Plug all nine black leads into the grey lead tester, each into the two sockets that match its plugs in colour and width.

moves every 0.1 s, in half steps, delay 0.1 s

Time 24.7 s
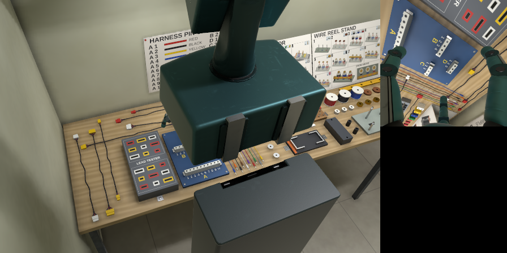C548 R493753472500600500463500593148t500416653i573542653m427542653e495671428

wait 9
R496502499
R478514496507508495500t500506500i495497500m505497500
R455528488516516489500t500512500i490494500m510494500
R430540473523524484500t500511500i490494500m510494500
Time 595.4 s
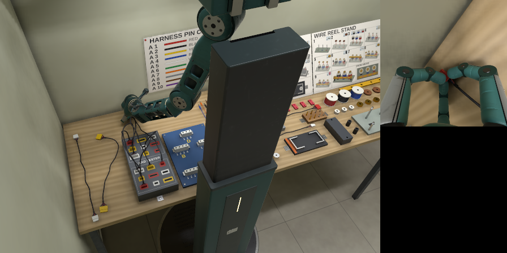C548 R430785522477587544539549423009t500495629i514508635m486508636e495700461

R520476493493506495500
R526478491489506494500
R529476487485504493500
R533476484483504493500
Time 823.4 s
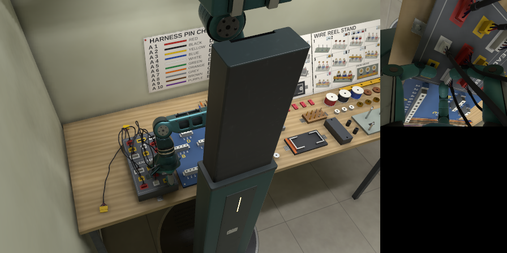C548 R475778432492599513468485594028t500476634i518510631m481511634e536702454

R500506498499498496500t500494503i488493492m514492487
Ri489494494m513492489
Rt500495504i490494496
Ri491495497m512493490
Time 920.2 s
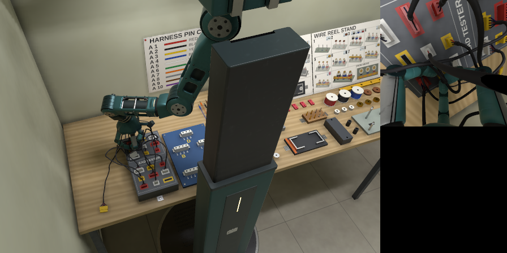C548 R440775461505595469443477421013t500479638i506504627m486508639e490699455

R505510493502496490500
R505512493502496490500t500524483i493496495m528484473
R505514493502496488500
R505514493502498488500
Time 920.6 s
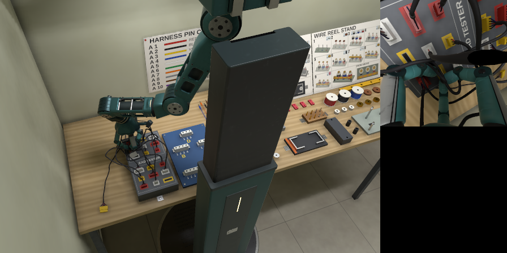C548 R439775461511595472445482419013t500479638i506503628m486508638e486698454

R506514491501498492500
R508514491501500496500
hold
hold
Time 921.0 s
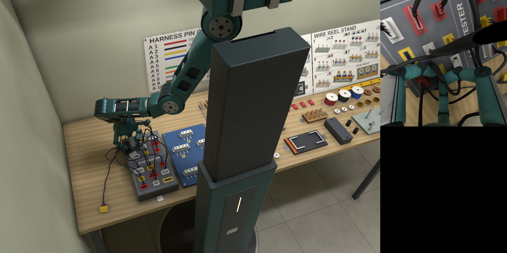C548 R439775461515595474446486417012t500479638i506503627m486508638e483696454

hold
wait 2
R508512491498500498500t500522485i494496496m527485476
R508512491495498495500t500514491i502501502m516491486
R507510493493498495500t500498497i515509508m497502496
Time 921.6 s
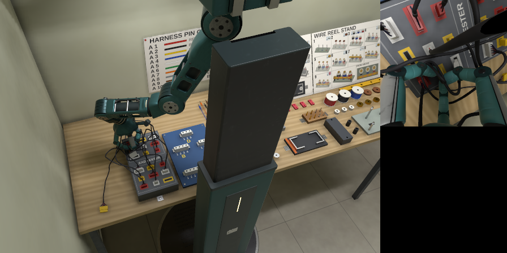C548 R439775461515595474446486417012t500479638i506503627m486508638e483697454

R507510493493498495500t500488500i522513510m485508499
R505506493495496495500t500486501i523513510m483510501
R503502496495496495500t500486502i519511506m484509502
R502502498494496497500t500489502i515509504m488507501
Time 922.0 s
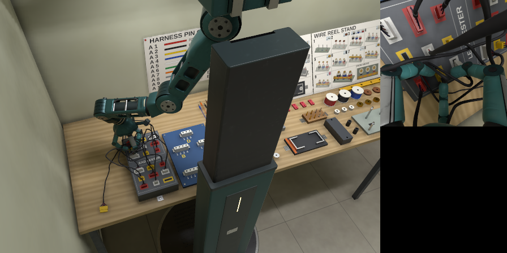C548 R440776460519593470448483416036t500473636i522513635m477513637e481696455

R502502498496496497500t500489503i512507503m490506501
R502502498496496497500i509505503m491505501
R500502500496496497500t500490504
R500502500496498499500t500490504i505503503m492505502
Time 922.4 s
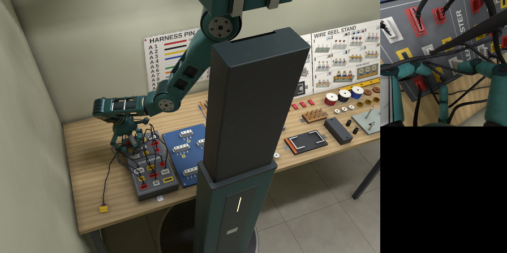C548 R440775460522592468451482415051t500469636i532518638m471517637e479695455

R502500498495500503500t500490504
R504494501495500505500t500490504i504502502
R504490501495500507500t500490504i503502502
R504490501494502509500t500490504m493504502
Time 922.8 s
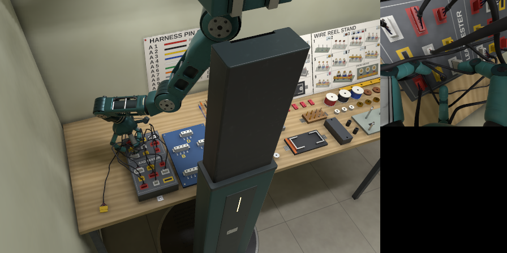C548 R440775460521591466452479415052t500467637i532518639m471517637e481696456

R504490503494502511500i500500501
R504492503494500509500t500497501i499499499m498501501
R502492502495500505500t500499500i497499499m500500501
Rt500499500i497498498m501500500
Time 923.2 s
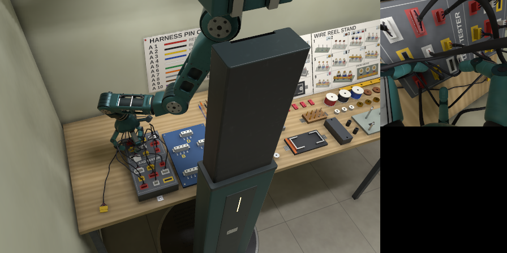C548 R441772460515591462454472416062t500461640i534519640m466520639e487698456

Rt500504500i496498499m505497499
Rt500508499i492495498m510494497
Rt500511497i488493495m514492494
R502500500t500510496i488493494m512493494
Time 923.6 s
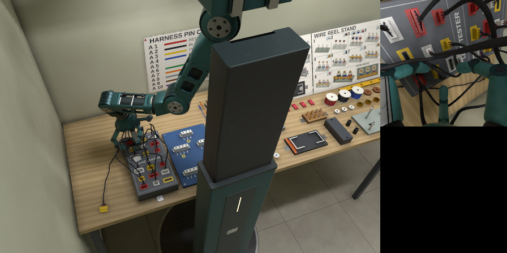C548 R441772460514591461454471416050t500466640i528516638m472516638e487698456

Rt500497500i505503501m495503502
Rt500493501
Rt500494501
hold
